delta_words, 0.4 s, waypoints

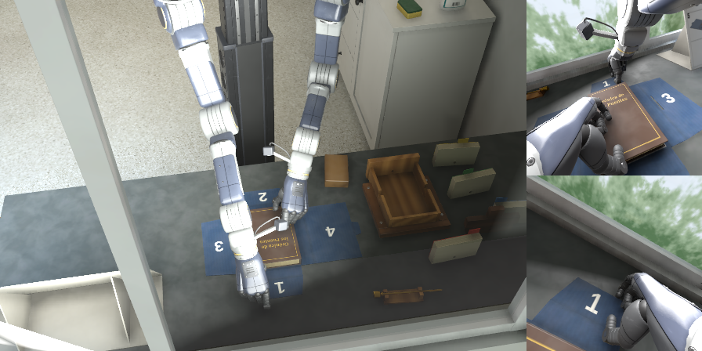R -26 1288 760, 19 98 12, 14 9 -99, 19, tips 17 24 107, 17 72 108, 6 43 75, -10 40 66, -21 39 60. L 3 1258 974, -43 90 -6, -14 0 99, 30, tips 16 -15 107, 16 -78 107, 6 -43 74, -10 -40 66, -21 -39 59. Base. Camera 1285, -2 74 67, 100 3 0

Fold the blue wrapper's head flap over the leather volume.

R left 1 up 14 away 7 tipaway 3 close 1t500500500i500497501m500500500r499500500l500500500 L right 1 down 4 away 3 tipaway 0 close 1t499502498i499500500m500500501r500500500l500500500 B500500500
